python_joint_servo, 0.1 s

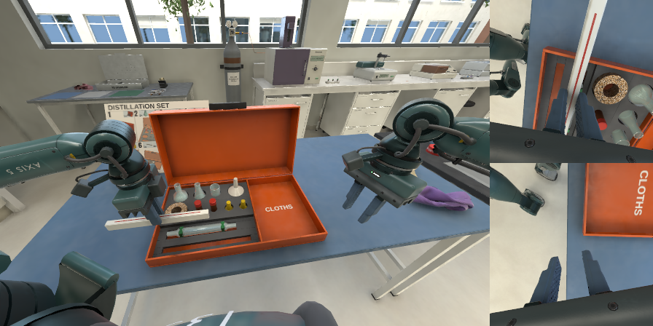R joints 92 38 -80 104 -79 97 115, 422 -123 165, -9 9 -99, 73 68 0, 30. L joints 106 92 -98 140 -83 92 -13, 277 318 124, 2 -5 -100, 88 48 0, 13. Torso joints 377. Base. Head 20 36. Camera 112 30 471, 76 28 -59, 34 -94 0
right.servo_j([1.610, 0.666, -1.399, 1.819, -1.372, 1.702, 2.005])
right.gripper.move(0.030)
left.servo_j([1.849, 1.602, -1.714, 2.445, -1.456, 1.612, -0.220])
left.gripper.move(0.013)
torso.move(0.377)
base.move(0.000, 0.000, 0.000)
head.move(0.347, 0.628)

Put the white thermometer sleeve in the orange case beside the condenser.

left.servo_j([1.824, 1.457, -1.709, 2.463, -1.465, 1.564, -0.063])
left.gripper.move(0.009)
head.move(0.346, 0.628)
